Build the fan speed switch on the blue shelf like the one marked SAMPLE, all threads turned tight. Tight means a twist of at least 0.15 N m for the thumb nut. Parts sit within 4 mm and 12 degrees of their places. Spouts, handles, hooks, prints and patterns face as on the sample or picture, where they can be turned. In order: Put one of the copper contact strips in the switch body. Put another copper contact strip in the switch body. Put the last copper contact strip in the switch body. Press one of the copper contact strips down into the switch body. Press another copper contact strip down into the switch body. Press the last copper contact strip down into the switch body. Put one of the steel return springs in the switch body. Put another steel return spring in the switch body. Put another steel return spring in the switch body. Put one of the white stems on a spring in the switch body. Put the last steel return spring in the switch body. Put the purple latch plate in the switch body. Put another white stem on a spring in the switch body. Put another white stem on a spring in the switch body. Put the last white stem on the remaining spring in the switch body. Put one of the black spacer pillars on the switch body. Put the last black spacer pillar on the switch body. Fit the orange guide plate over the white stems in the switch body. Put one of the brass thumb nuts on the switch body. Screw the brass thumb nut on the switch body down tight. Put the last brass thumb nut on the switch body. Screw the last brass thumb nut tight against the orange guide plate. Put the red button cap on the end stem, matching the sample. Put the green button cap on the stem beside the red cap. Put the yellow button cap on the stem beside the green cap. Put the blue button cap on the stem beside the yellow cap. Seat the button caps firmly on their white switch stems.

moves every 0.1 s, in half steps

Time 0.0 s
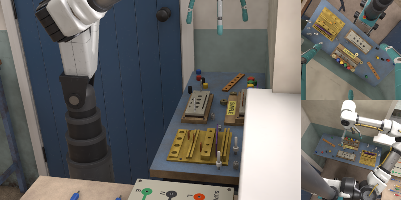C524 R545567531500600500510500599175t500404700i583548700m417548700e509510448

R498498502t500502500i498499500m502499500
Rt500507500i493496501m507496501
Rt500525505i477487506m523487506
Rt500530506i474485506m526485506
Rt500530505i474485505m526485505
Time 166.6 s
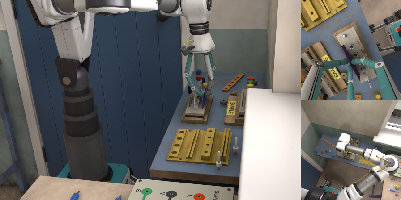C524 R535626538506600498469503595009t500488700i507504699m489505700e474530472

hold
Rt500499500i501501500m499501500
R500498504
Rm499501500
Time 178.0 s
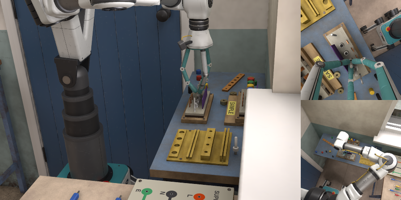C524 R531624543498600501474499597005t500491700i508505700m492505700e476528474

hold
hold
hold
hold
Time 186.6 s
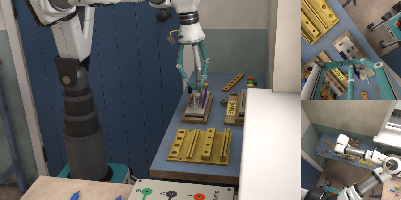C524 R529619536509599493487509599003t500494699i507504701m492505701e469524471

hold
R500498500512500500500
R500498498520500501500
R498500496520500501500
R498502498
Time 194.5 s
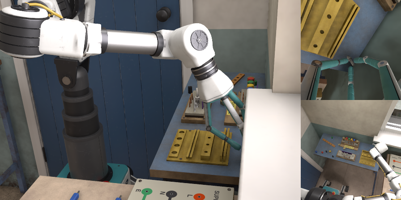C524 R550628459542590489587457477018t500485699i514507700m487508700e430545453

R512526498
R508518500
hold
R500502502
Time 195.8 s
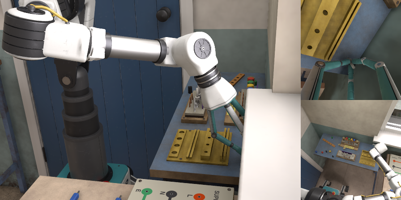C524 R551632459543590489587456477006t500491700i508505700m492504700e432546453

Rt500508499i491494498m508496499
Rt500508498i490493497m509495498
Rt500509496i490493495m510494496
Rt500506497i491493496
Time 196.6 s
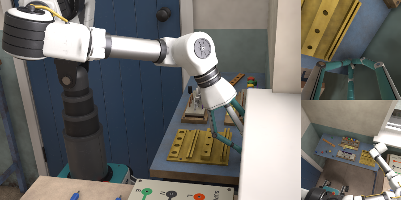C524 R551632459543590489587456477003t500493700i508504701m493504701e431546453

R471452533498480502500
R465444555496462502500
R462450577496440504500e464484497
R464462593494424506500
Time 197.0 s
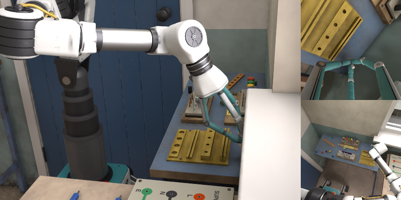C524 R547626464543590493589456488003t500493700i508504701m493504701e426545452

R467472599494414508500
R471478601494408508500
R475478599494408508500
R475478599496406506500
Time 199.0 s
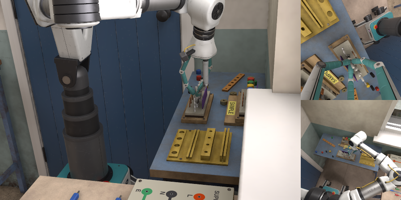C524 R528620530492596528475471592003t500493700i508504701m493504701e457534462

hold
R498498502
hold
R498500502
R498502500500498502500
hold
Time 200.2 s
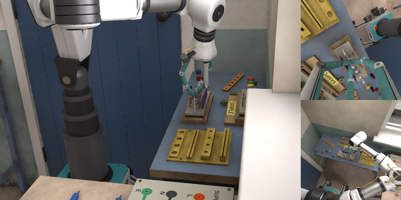C524 R528621529491596528475471592003t500493700i508504701m493504701e458534462

R500498504
R498498506
hold
R496498504
R496498502
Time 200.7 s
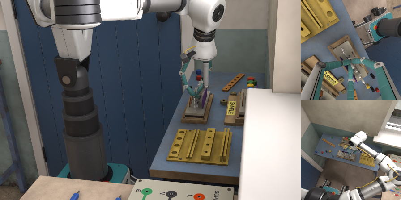C524 R528621530491596528475471592003t500493700i508504701m493504701e458534462

R498500500
hold
R500502502
R500504502
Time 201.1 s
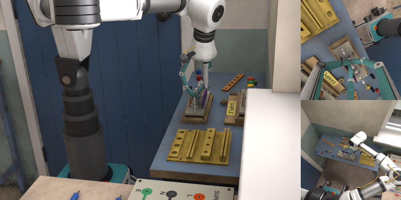C524 R528622529491596528475471592003t500493700i508504701m493504701e458535462

R500504502
hold
R498500502
hold
hold
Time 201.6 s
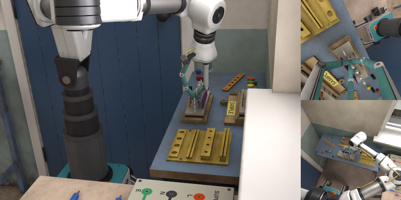C524 R528623529491596528475471592003t500493700i508504701m493504701e458535462

R498502504t500501499i498500499m501500499
R498506504
R498508504
R498508502t500503498i498498499m502499499
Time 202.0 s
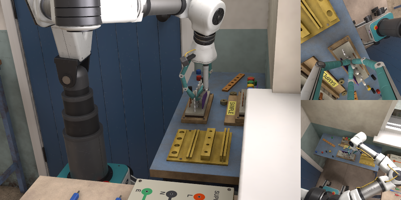C524 R528624529491596528475471592005t500492700i508505701m492505701e458536462

Rt500504498
Rt500505498i499498499
hold
hold
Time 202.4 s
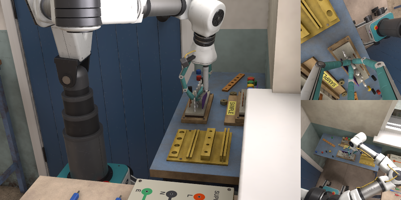C524 R528624529491596528475471592005t500494699i509505701m492505700e458536462

hold
Rt500498499i502501499m498501499
R500498504
Rt500498499i503501499m497501499
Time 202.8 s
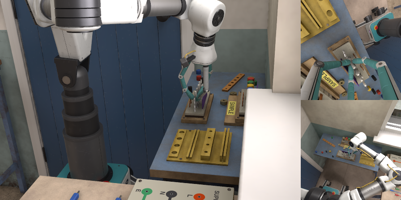C524 R528625529491596528475471592008t500492698i510506700m490506700e458536462

Rt500496501i504502501m496502501
Rt500495501i503502500m497502500
R498498502t500494501i501501500m498501500
Rt500496501
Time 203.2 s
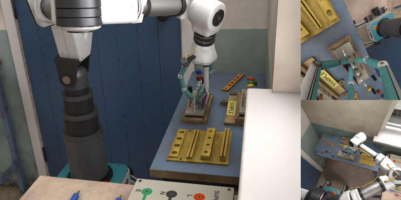C524 R528625529491596528475471592017t500486699i513508700m487508700e458536462

hold
hold
R498482502e496488500
R498464504
R498438508
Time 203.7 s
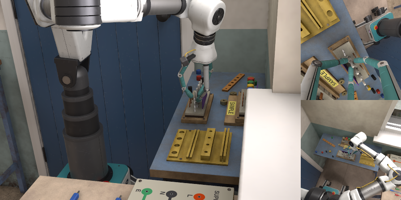C524 R528623529491596528475471592018t500485700i513508700m487508700e458535462

R498424516498496498500
R499432534494490498500
R498450560490482494500
R498478592486472492500e559470538
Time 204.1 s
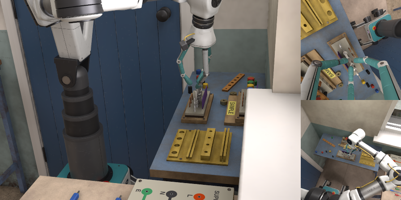C524 R528613532491596526472472592018t500485700i513508700m487508700e459530463

R497500616482466490500e579470552
R494514634480460487500e596470569
R494522642478458487500
R492524644478456485500
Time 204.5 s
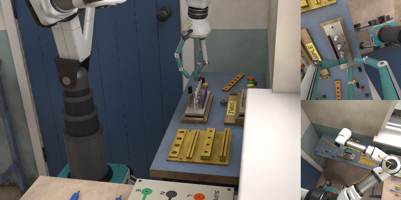C524 R528614549493599515454483587018t500485700i513508700m487508700e474525474

R492526642480456485500e605482603
R493534626482462488500
R493542602486470490500
R494552568492480494500
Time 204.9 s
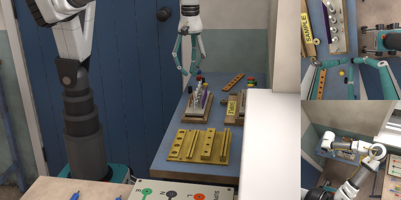C524 R527618569498600503434497575018t500485700i513508700m487508700e490523490

R495556538496488496500
R498552516
R498546506
R498530504
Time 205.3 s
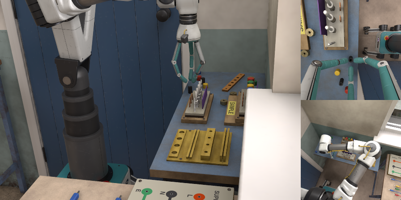C524 R527627575500600500429500571018t500485700i513508700m487508700e495527494

R498516502
hold
hold
hold
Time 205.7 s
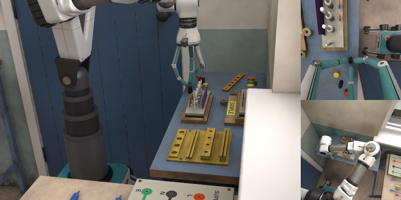C524 R527630575500600500429500570018t500485700i513508700m487508700e495529494

Rt500495500i504502500m496502500
hold
hold
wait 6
R500508502
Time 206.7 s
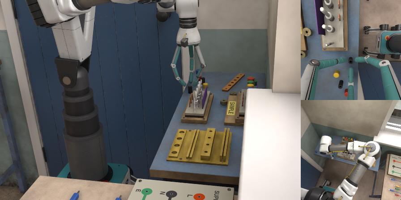C524 R527630575500600500429500570027t500480700i517510700m483510700e495529494

R500518502
R498526502
R498526502e504514502
R498518502
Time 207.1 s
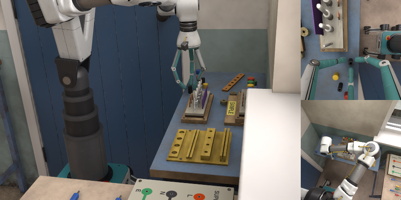C524 R527634575500600500429500570027t500480700i517510700m483510700e496531495

hold
R498504502
hold
hold
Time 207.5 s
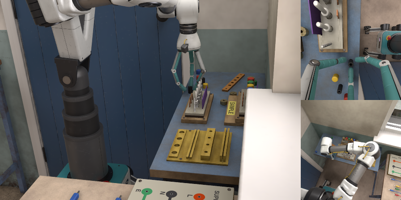C524 R527635575500600500429500570027t500480700i517510700m483510700e496531495

hold
Rt500504500i495497500m505497500
hold
Rt500504500i495497500
Rt500505500i496498500m504498500
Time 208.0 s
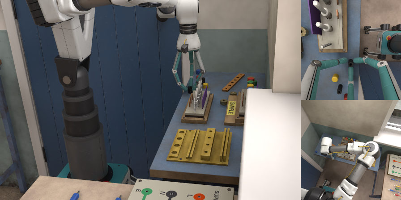C524 R527635575500600500429500570018t500483700i513507700m487507700e496531495

Rt500505500
Rt500504500
Rt500503500i498499500
Rt500504499i496498499m503498499
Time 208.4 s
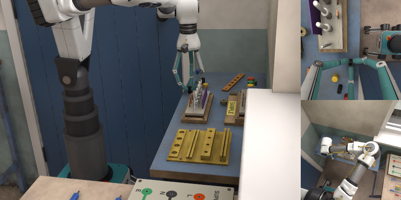C524 R527635575500600500429500570012t500488700i511506700m489507700e496531495

Rt500505499i495497498m504497498
Rt500506499m506495498
Rt500506498i495496497m507495497
Rm507494497
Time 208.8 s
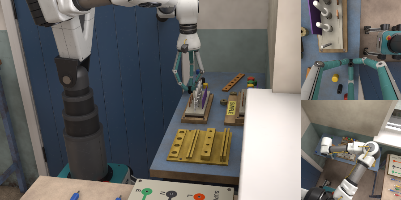C524 R527635575500600500429500570011t500489700i510506700m490506700e496531495

hold
hold
R500480502
R498460500500498500500
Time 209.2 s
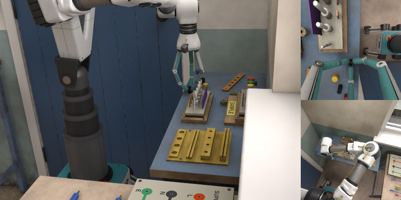C524 R527635575500600500429500570011t500489700i510506699m490506700e496531495

R498430486500492500500
R497412468500486500500
R496410436500472500500e439454444
R494418406498460500500
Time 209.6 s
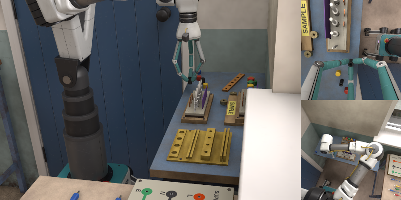C524 R527623571500600500424500566011t500489700i510506699m490506700e491525490

R495436382498450500500
R493450368498444500500
R494458360500440502500e394504409
R494460358500438502500
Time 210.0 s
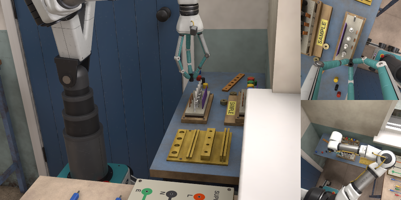C524 R526615554501600500411500545011t500489700i510506699m490506700e476523476

R494462360498440500500
R493468368498442500500
R495486388498450500500
R496506412498462500500
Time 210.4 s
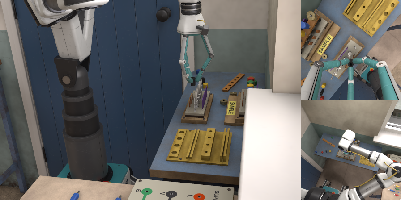C524 R526609529500600501401500511011t500489700i510506699m490506700e460525465

R497526446498474500500e467520479
R497534472e482518488
R498528490
hold
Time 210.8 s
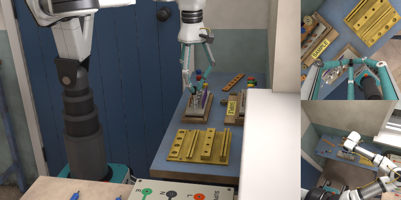C524 R525614522500600500400500500011t500489700i510506699m490506700e456528463

hold
hold
hold
R498502502500500498500
R498504502500500494500
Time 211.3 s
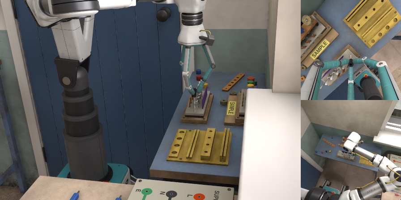C524 R525615521500600500400500500011t500489700i510506699m490506700e456529462

R496504502
R496502502
R498502502
R500504502
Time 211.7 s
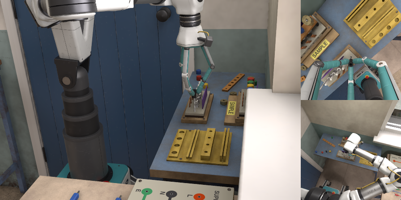C524 R525616521503600500400503500011t500489700i510506699m490506700e455530462

R500506502
R498506502
R498504504
hold
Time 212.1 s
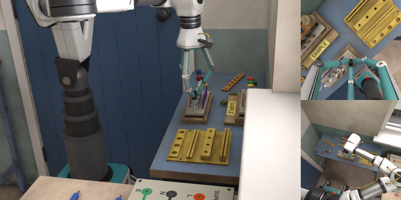C524 R525617521503600500400503500011t500489700i510506699m490506700e455530462

hold
hold
R498508502
R498518502
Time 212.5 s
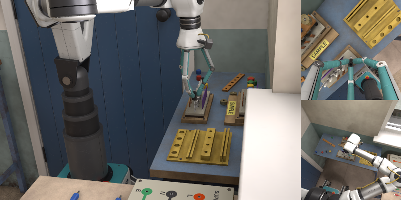C524 R525618522503600500400503500011t500489700i510506699m490506700e456530462

R498530502
R500534502
R500536502
R500534502
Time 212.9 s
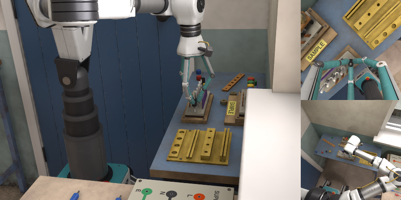C524 R525624521503600500400503499011t500489700i510506699m490506700e456533461

R498528502
R498522502
R498512502
R498506502
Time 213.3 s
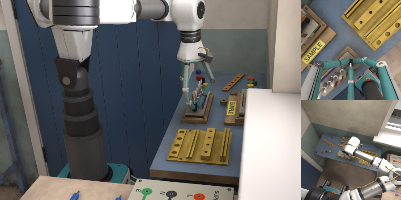C524 R525627521503600500400503499011t500489700i510506699m490506700e457535461

hold
hold
hold
Rt500496499i505503500m496503500
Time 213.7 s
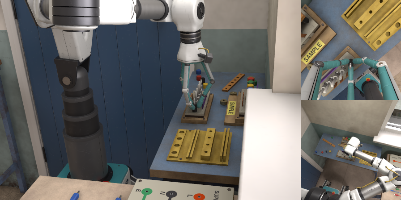C524 R525628521503600500400503500011t500489700i510506699m490506700e457535461

Rt500497499i503502499m497502499
Rt500497499i503502499m497502499
Rt500495500i505503500m495503500
Rt500494501i504502501
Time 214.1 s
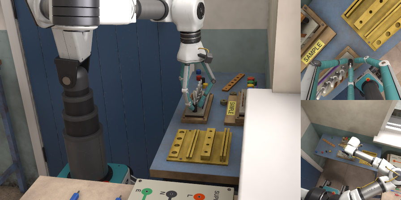C524 R525628521503600500400503500022t500483699i515509699m485509699e457535461

hold
hold
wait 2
R500480504
R500462506e496482502
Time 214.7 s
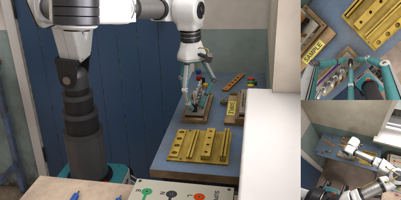C524 R525627521503600500400503500027t500480700i517510699m483510699e457535461

R504436518500504500500e502466506
R505422538500510500500
R512430568500520500500
R519450599500530502500
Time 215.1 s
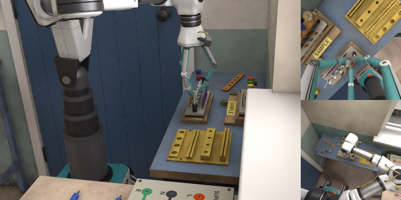C524 R527616528503600500400503506027t500480700i517510699m483510699e459529463

R525476623500536502500e592466562
R528494639500542502500
R530504647500544502500
R530508647502544500500
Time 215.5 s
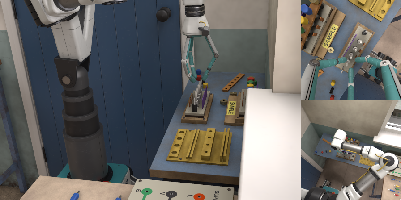C524 R531615549501600499404502528027t500480700i517510699m483510699e475524475

R530510649502544500500e599492597
R528512647502546500500e593492602
R528512649502546500500e587494612
R528512647502546502500e583500616
